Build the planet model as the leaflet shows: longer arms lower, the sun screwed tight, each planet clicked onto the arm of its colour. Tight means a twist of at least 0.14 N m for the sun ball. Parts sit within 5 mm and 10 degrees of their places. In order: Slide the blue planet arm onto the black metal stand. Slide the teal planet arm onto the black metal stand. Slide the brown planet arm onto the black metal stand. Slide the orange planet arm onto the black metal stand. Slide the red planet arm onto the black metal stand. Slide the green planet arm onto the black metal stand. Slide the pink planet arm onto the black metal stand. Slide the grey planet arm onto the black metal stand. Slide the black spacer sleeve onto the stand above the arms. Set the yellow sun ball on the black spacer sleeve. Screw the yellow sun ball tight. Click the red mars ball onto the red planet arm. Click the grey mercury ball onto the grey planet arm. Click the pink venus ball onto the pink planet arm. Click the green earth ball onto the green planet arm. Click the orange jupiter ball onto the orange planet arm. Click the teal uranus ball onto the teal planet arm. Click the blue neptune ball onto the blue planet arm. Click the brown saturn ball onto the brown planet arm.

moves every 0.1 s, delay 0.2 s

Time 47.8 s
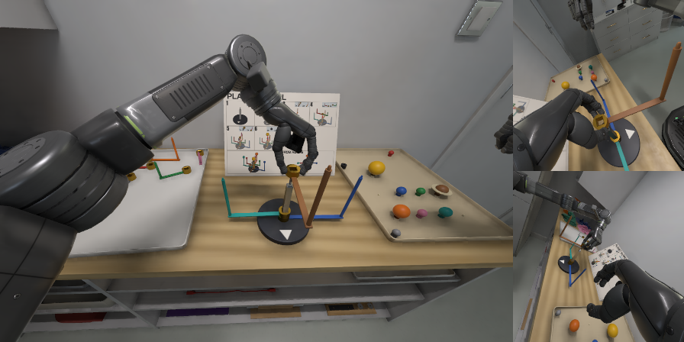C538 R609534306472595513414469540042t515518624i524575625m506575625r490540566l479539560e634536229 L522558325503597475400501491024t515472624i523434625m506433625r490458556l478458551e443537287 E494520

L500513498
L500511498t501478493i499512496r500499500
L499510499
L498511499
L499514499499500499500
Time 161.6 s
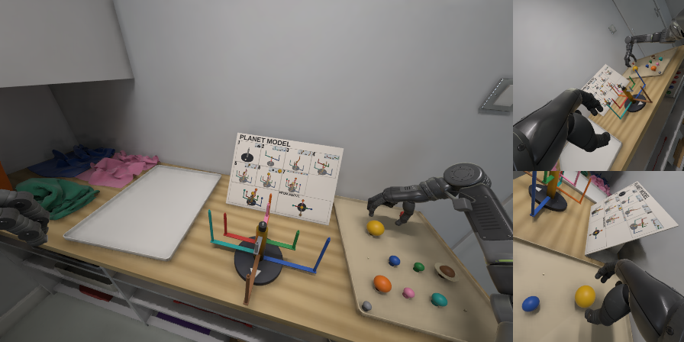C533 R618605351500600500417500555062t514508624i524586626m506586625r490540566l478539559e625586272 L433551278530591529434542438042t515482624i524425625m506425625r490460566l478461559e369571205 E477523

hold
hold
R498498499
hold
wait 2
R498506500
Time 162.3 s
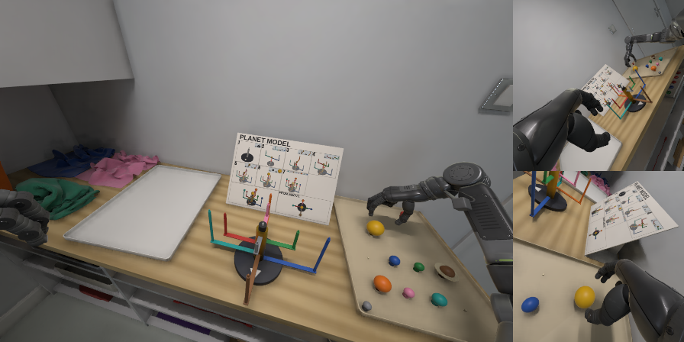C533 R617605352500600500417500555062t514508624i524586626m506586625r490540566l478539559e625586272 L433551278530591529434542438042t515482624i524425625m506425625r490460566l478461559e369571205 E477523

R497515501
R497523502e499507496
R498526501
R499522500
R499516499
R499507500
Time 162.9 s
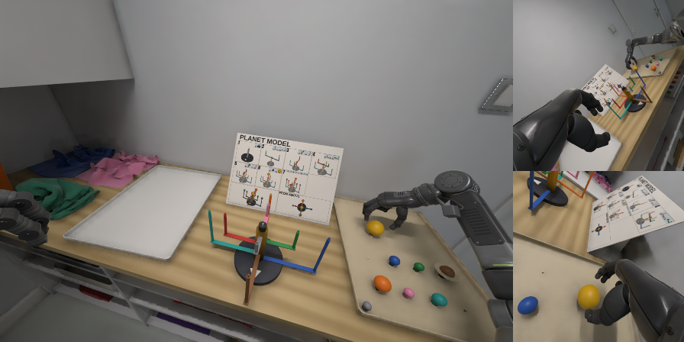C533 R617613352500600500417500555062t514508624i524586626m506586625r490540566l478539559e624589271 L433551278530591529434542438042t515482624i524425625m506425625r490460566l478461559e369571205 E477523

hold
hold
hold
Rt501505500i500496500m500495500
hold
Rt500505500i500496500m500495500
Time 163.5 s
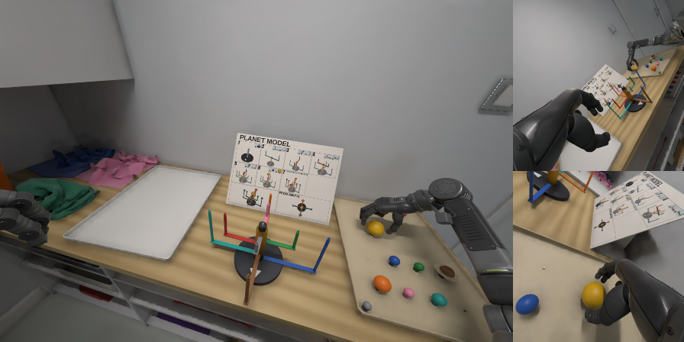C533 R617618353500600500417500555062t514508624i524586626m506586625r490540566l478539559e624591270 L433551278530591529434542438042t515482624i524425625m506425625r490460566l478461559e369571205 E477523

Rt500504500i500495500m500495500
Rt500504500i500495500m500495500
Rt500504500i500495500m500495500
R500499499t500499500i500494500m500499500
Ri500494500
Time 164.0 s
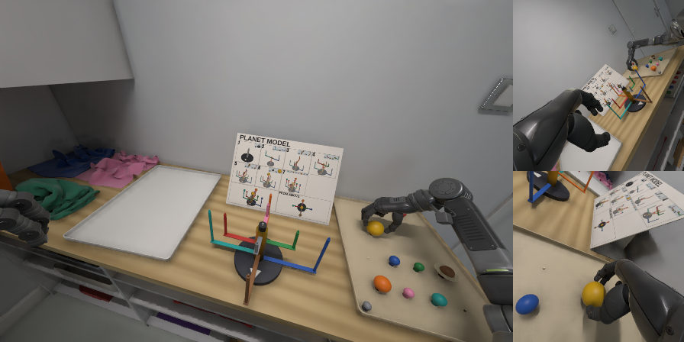C533 R617618353500600500417500555048t515515624i524578626m506578626r490540566l478539559e624591270 L433551278530591529434542438042t515482624i524425625m506425625r490460566l478461559e369571205 E477523

Rt500504499i499498499m500498499
Rt501513499i499497499m500494499r500500498l501500498
Rt501519498i499494499m500492498r500500497
Rt501519497i499492499m500492498l501500497
Ri499490499m500490498r500500497
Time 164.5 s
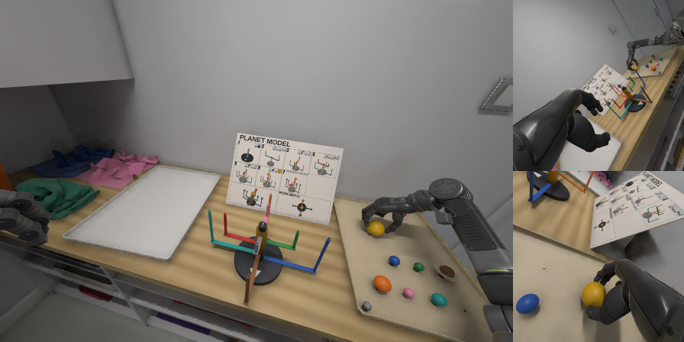C533 R617618352500600500417500555045t515515624i524576625m506576625r490540565l479539558e624591270 L433551278530591529434542438042t515482624i524425625m506425625r490460566l478461559e369571205 E477523

Rt501518497r500500497l501500498
Rl500500498
Ri499491498m500490497r500500497l500500498
hold
R499498499r500501497l500501498
R499493499
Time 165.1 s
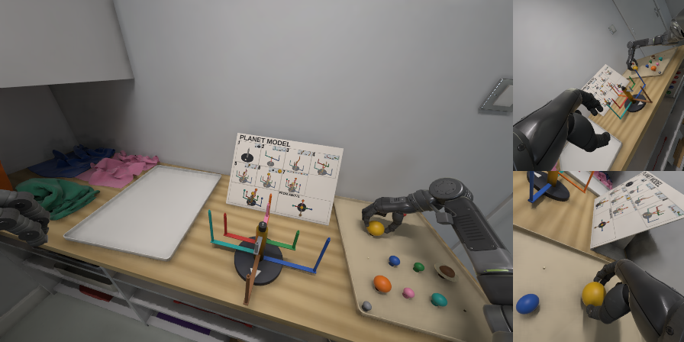C533 R617618352500600500417500555044t515516624i524575626m506576625r490540560l479540554e624591270 L433551278530591529434542438042t515482624i524425625m506425625r490460566l478461559e369571205 E477523

R499485500
R499472500r500501499l500501498
R497462499500499500500
R488453496500495500500
R477450493500491500500r500501499
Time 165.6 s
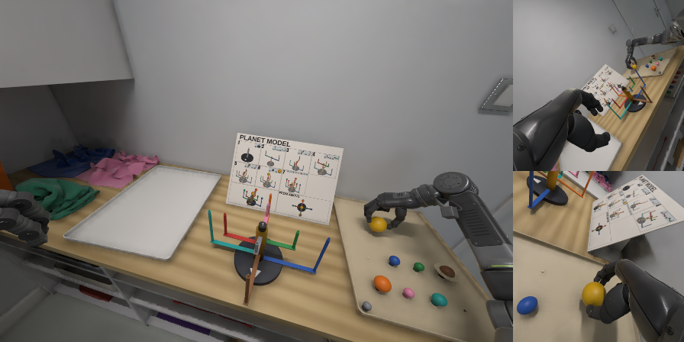C533 R616611352500600500417500555044t515516624i524575625m506576625r490541557l478541552e624589271 L433551278530591529434542438042t515482624i524425625m506425625r490460566l478461559e369571205 E477523

R463457489500486500500
R452468487500482500500
R445477485500480500500e502482506
R443481484500479501500e503476505
R443484484500478501500
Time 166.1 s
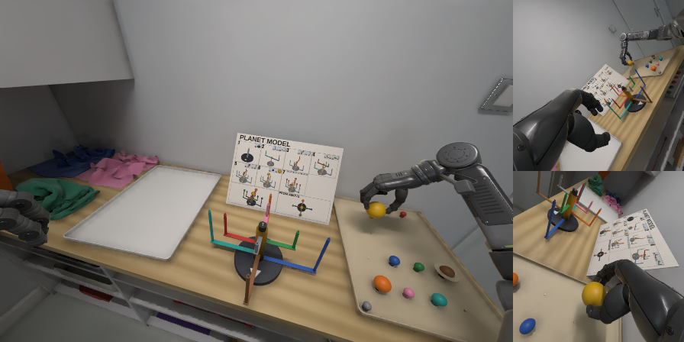C533 R601591348501600500407500536044t515516624i524575625m506576625r490542556l478541551e626579275 L433551278530591529434542438042t515482624i524425625m506425625r490460566l478461559e369571205 E477523

R442484484500478501500
R443484484500478501500e501429502
R444483484500479501500e493418503
R443483485500479501500e482426511
R441484485500479501500
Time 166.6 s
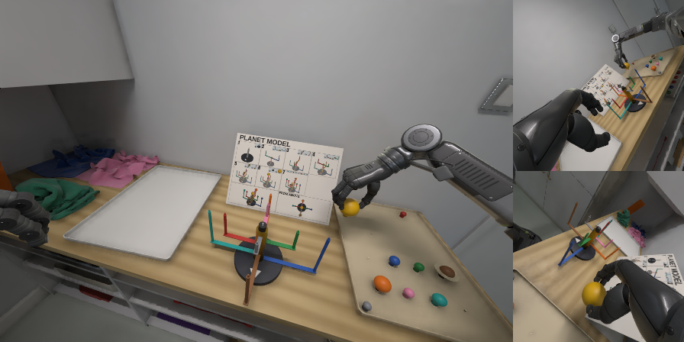C533 R572583341501600500400501499044t515516624i524575625m506576625r490542556l478541551e627557277 L433551278530591529434542438042t515482624i524425625m506425625r490460566l478461559e369571205 E477523

R441485485500478501500
R441485485500478502500
R441484485500478502500
R442484485500479501500e464479528
R443484484500479501500e464490530
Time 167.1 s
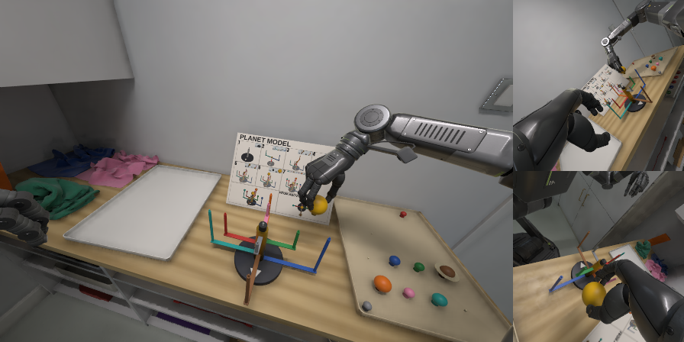C533 R544575333501600500407501463044t515516624i524575625m506576625r490542556l478541551e615527286 L433551278530591529434542438042t515482624i524425625m506425625r490460566l478461559e369571205 E477523

R444485484500479501500e462497532
R448491486500480501500e462502531
R454498488500483501500e466507528
R472508492500489501500e480512520
R488513495
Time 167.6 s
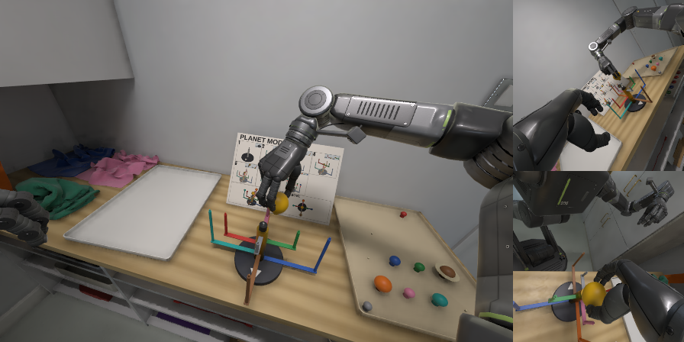C533 R516569326501600500426501432044t515516624i524575625m506576625r490542556l478541551e596521301 L433551278530591529434542438042t515482624i524425625m506425625r490460566l478461559e369571205 E477523

R499510498
R502504499500500501500
R501500500
hold
hold
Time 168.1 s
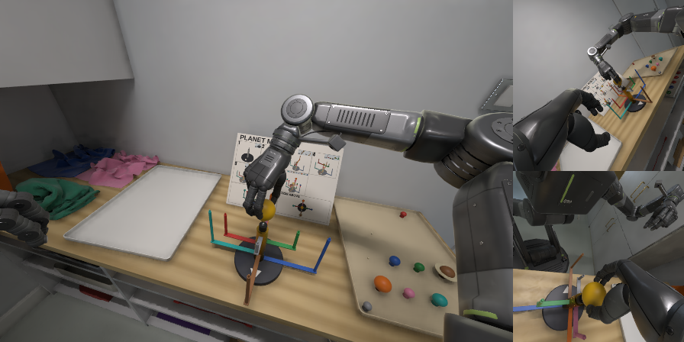C533 R511574325500600500431500427044t515516624i524575625m506576625r490542556l478541551e591525306 L433551278531591529434542438042t515482624i524425625m506425625r490460566l478461559e369571205 E477523

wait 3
R501499499
R502499499
hold
hold
R501499499
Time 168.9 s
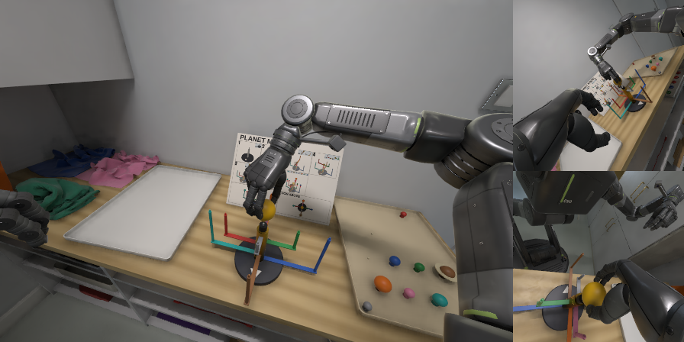C533 R511574325500600500431500427044t515516624i524575625m506576625r490542556l478541551e591525306 L433551278531591529434542438042t515482624i524425625m506425625r490460566l478461559e369571205 E477523

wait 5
Re501505502
Re503513505
Re503518507
Re503522508
Rt500518497i500492499r499501499e503521507
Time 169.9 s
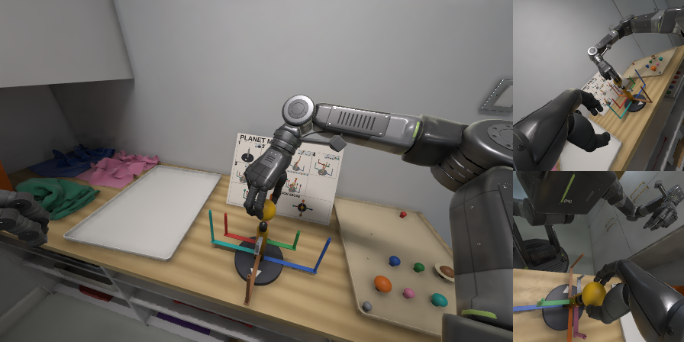C533 R511574325500600500431500427044t515516624i524575625m506576625r490542556l478541551e592527307 L433551278531591529434542438042t515482624i524425625m506425625r490460566l478461559e369571205 E477523

Re502521507
Re500517506
hold
hold
hold
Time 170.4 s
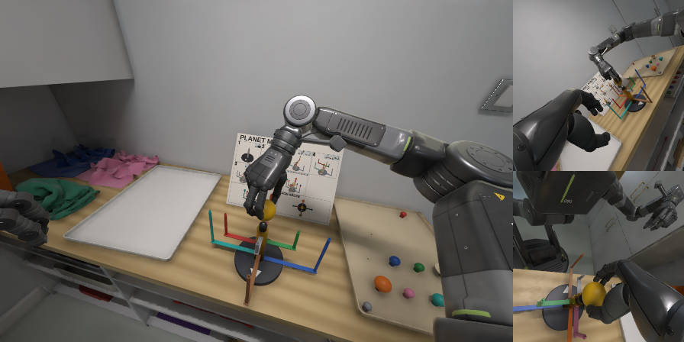C533 R511574325500600500431500427044t515516624i525575625m506576625r490543556l478541551e593537311 L434551278531591529434542438042t515482624i524425625m506425625r490460566l478461559e369571205 E477523

hold
R501502498
R501506498
R501507498500500499500e500497499
R500505499e500494498
R500503499
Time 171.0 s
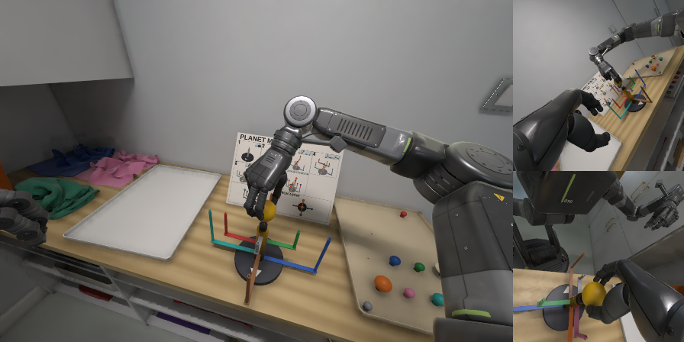C533 R511575324500600500431500427044t515516624i525575625m506576625r490543556l478541551e593538311 L434551278531591529434542438042t515482624i524425625m506425625r490460566l478461559e369571205 E477523

R501504499
hold
hold
R500500499501512500500
R500500499501526500500
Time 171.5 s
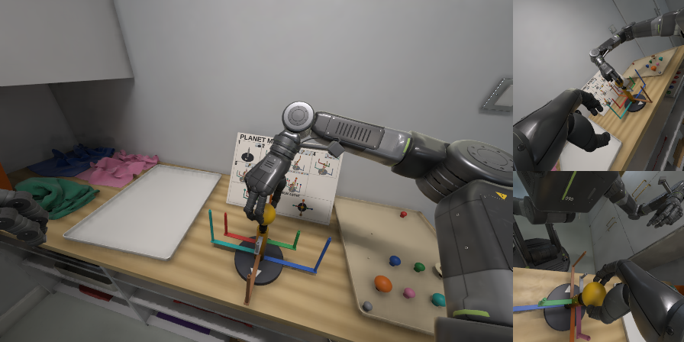C533 R511577324501600500431501427044t515516624i525574625m506576625r490543556l478541551e593537310 L434551278531591529434542438042t515482624i524425625m506425625r490460566l478461559e369571205 E477523

R500500499500543500500t502519497
R500500499500553501500
R500500499500556501500
R500500499500553501500
R500500499500549500500
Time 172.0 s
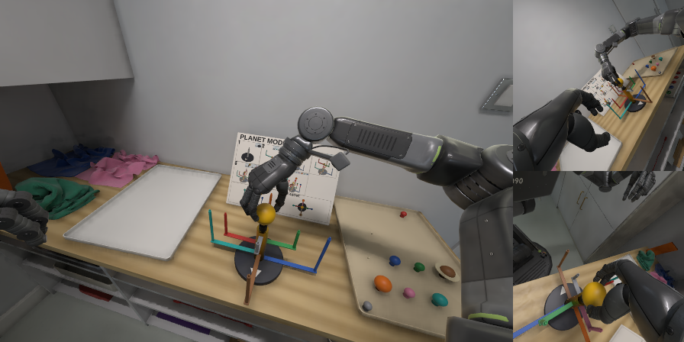C533 R511577325501600500404501472044t514516624i525574625m506576625r490543556l478541551e603536303 L434551278531591529434542438042t515482624i524425625m506425625r490460566l478461559e369571205 E477523

R500500499501548500500
R500500499501547500500e497480492
R500500499500547500500
R500500499500547500500
R500500499500549500500t504518497i498492499e470465503
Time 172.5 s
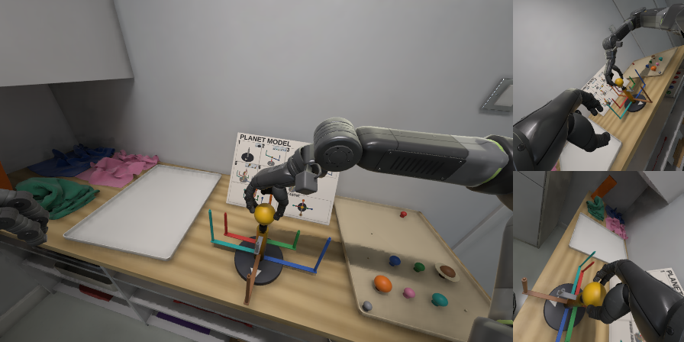C533 R511577325500600499416501554044t514516624i525575625m506576625r490543556l478541551e608528295 L433551278531591529434542438042t515482624i524425625m506425625r490460566l478461559e369571205 E477523

R500500499500553500500
R500500500500555499500
R500500499501548499500e451472509
R500499499501535499500e465493514
R500497499500519499500
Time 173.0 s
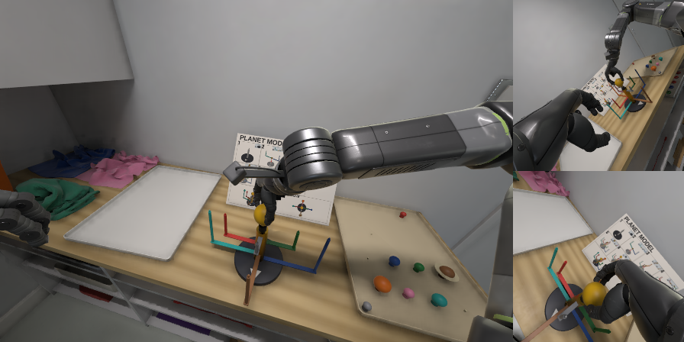C533 R511578325498600499488501599044t515516624i524575626m506576625r490543556l478541551e592511296 L433551278530591529434542438042t515482624i524425625m506425625r490460566l478461559e369571205 E477523

R500495499
hold
R500495498500500500500
hold
hold
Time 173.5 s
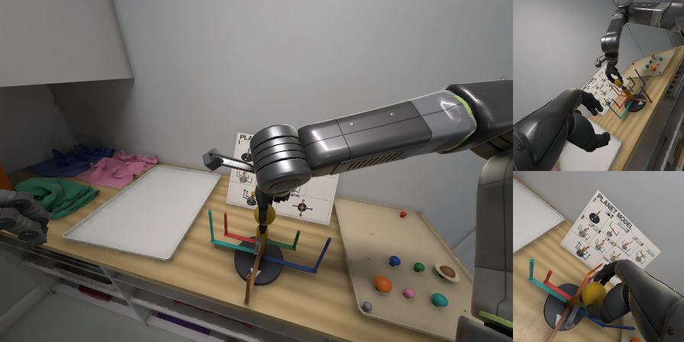C533 R511577325499600499520501598044t515517624i524575626m506576625r490543556l478541551e583509299 L434551278531591529434542438042t515482624i524425625m506425625r490460566l478461559e369571205 E477523

R500499498t502512498i499493499m500492498
R501502498500498500500t501504500i500498500m500498500
R501503498500488499500t500499500i500501500m500501500e512510503
R501502498500476499500t500498500i500501500m500501500
R501502499497462499500t500498500i500501500m500501500
R501501500494452499500t500497500i500502500m500502500
